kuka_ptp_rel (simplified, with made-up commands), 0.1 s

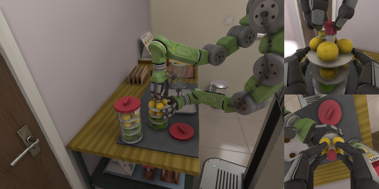R joints -46 38 16 58 120 148 85, 467 205 211, 0 -1 -100, 16 99 -1, 19, tips 18 -17 147, 18 18 147, -18 20 147, -18 -20 147. L joints -38 -17 25 66 59 101 -15, 484 199 128, 69 72 -3, 72 -69 0, 100, tips 18 55 147, 18 -62 146, -18 -71 147, -18 71 147. Torso joints 834. Base. Camera 184 861 632, 45 -74 -50, -88 -47 -8

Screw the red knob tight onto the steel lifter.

R: PTP_REL {A1 -0.15, A2 1.51, A3 -2.53, A4 1.04, A5 0.57, A6 -1.06, A7 12.46}
R: GRIP(18.9)
R: SET_middle({middle_x 0.0, middle_y -0.4, middle_z -1.2})
R: SET_ring({ring_x 0.0, ring_y 1.2, ring_z -0.9})
L: GRIP(85.1)
